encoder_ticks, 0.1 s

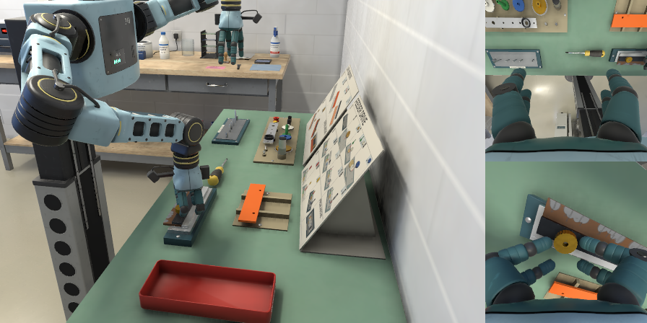R joints 61 62 -94 120 -118 72 126, 358 -225 45, -1 0 -100, -44 90 0, 32, tips 19 -24 109, 19 24 110, -19 23 109, -19 -23 109. L joints 113 59 -91 121 -70 100 -26, 381 199 355, 0 0 -100, 0 -100 0, 112, tips 19 66 131, 19 -66 131, -19 -66 131, -19 66 131. Torso joints 842. Base. Camera 638 -1050 577, -16 90 -41, 98 18 0
2738,2756,981,3409,710,2867,3487,32,19,-24,109,19,24,110,-19,23,109,-19,-23,109,3331,2716,1017,3425,1252,3184,1753,112,19,66,131,19,-66,131,-19,-66,131,-19,66,131,842,0,0,2048

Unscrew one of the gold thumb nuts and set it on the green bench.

2726,2772,999,3405,717,2864,3787,22,19,-19,109,19,19,110,-19,18,110,-19,-18,109,3332,2715,1018,3424,1253,3185,1753,112,19,66,131,19,-66,131,-19,-66,131,-19,66,131,841,0,0,2048
